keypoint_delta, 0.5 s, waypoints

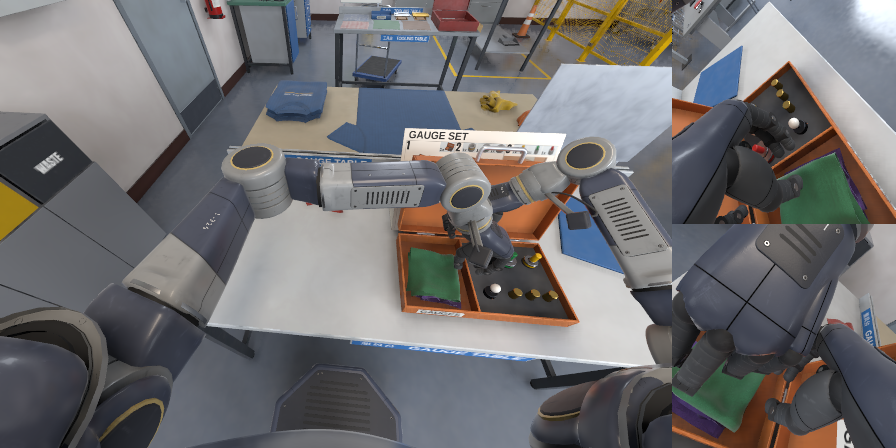R 295 449 324, -4 100 1, -99 -4 13, 26, tips 15 26 124, 24 67 125, 6 67 125, -10 40 66, -21 39 60. L 283 448 234, -4 100 1, -99 -4 12, 27, tips 15 -26 124, 23 -68 125, 6 -67 125, -10 -40 66, -22 -39 60. Base. Head 5 52. Camera 608, 0 79 61, 100 0 0

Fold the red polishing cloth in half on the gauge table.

R442470508513499498504503499t500500500i500500500m500500500r500500500l500500499 L438471504504502499513498498t500500500i501500500m500499500r500500500l500500500 B500500500
